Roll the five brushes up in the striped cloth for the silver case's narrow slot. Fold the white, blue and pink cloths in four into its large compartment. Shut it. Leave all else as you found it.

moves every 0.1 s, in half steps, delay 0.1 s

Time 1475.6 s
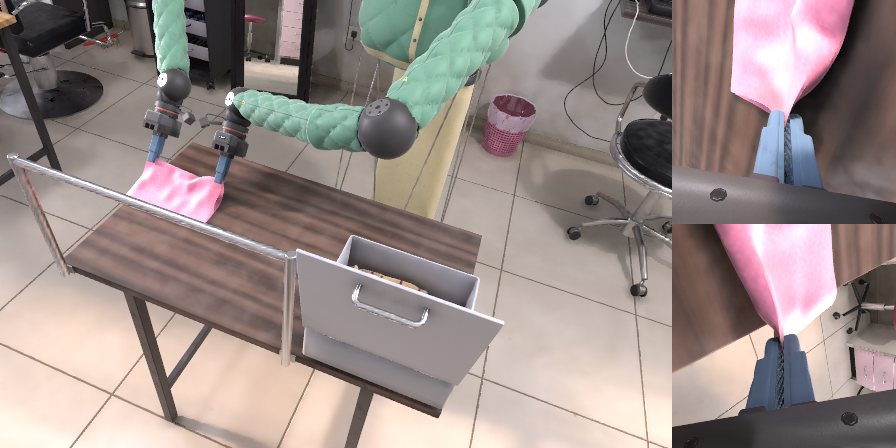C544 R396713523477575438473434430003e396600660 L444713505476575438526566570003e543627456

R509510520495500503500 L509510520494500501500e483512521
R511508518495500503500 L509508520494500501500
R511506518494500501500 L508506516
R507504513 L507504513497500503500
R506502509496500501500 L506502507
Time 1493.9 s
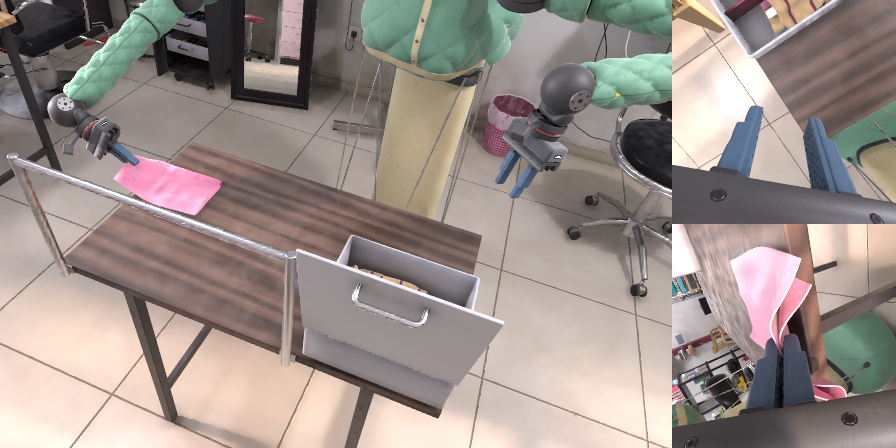C544 R386711517580552470451585518003e404637634 L602647438482598492460500591036e733577476

R478464510507500521500
R480468509507500521500
R482468511507500521500
R485474508507500519500e491470504
R485474508506500517500e489472499
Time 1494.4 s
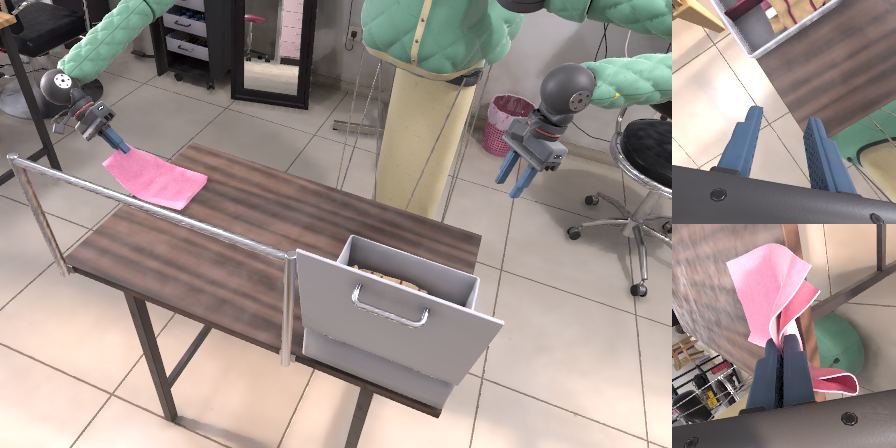C544 R381703519568568474436573524003e400627640 L602647438482598492460500591036e733577476

R489478507506500515500
R491482504505500511500
R493486504504500509500
R495490505504500507500
R499492504501500504500
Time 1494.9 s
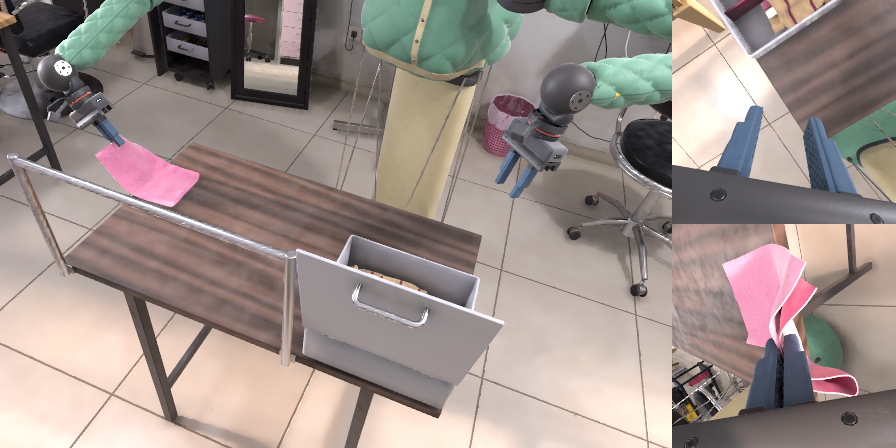C544 R378699520560576477428564527003e398621642 L602647438482598492460500591036e733577476

hold
hold
hold
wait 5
R497494503501500504500
R495492503502500508500
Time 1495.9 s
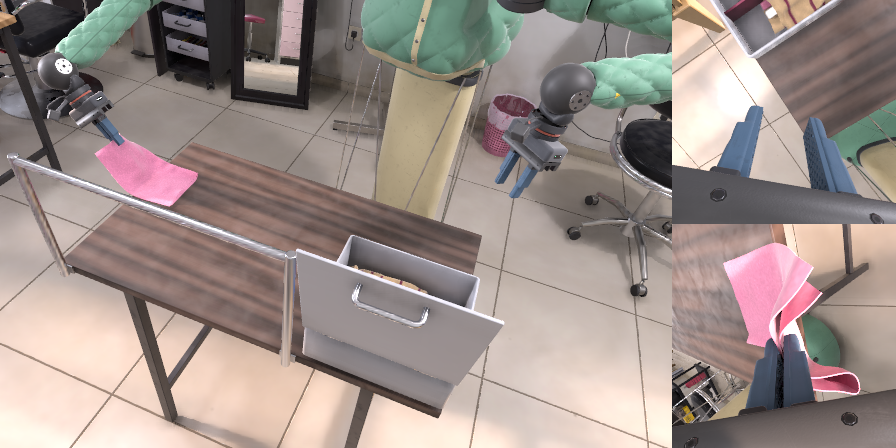C544 R378698520559577477427563527003e398620643 L602647438482598492460500591036e733577476

R495488503505500511500
R495488503506500515500
R499486502507500519500
R504484501507500521500
R514482497508500523500
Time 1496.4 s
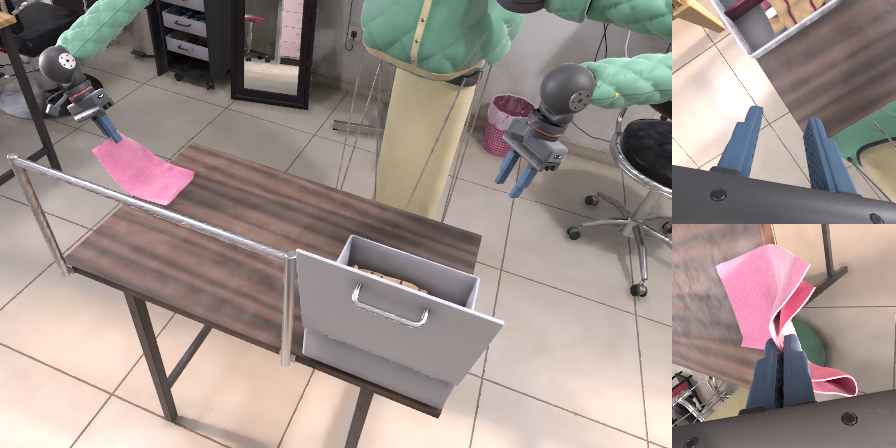C544 R377696521550585481421553530003e397617644 L602647438482598492460500591036e733577476

R521484495510500524500
R527488491511500526500
R529492491509500527500
R529496491509500527500
R529496491511500526500e495488479
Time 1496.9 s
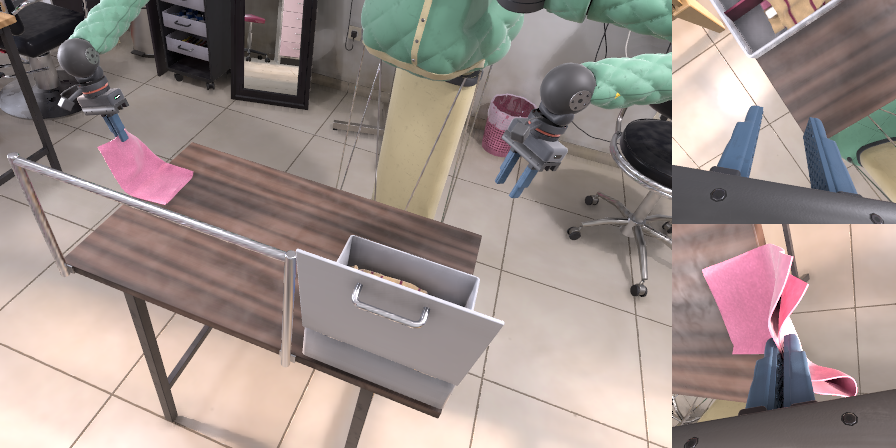C544 R382694519529595489411531533003e396613645 L602647438482598492460500591036e733577476

R532498490511500526500
R532500490511500526500
R531500490511500526500
R531500490511500526500
R527500493509500527500
